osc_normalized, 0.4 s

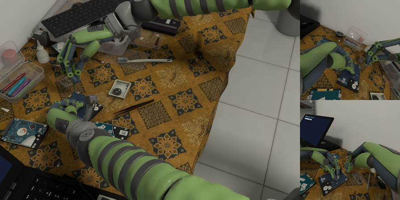R 932 12 810, 18 52 -84, 82 38 42, 0, tips 13 37 145, 23 46 143, 5 52 144. L 915 59 759, 23 -79 -57, -95 -30 4, 0, tips 15 -31 146, 22 -51 144, 0 -33 81. Camera 531 489 1453, 24 -58 -78, -92 -38 0

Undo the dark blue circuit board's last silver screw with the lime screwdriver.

[-0.015, -0.003, -0.008, 0.038, 0.005, -0.319, 1.00, 0.007, -0.002, 0.002, 0.000, 0.000, 0.000, 0.000, 0.000, 0.000, 0.002, 0.001, -0.002, 0.000, 0.000, 0.000, 1.00, 0.000, 0.000, 0.000, 0.000, 0.000, 0.000, 0.000, 0.000, 0.000]
